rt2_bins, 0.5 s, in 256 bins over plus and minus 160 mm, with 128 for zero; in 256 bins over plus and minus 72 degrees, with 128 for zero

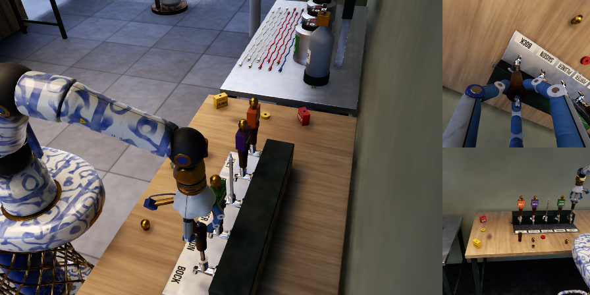R 575 -4 257, 0 1 -100, -1 100 1, 28, tips 0 -20 146, 19 11 146, -21 12 146. Base. Camera 816 -451 941, -28 70 -66, 94 33 -4

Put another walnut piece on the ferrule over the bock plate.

0 128 128 90 128 128 128 232 128 126 129 130 129 129 126 129 129 128 128 128
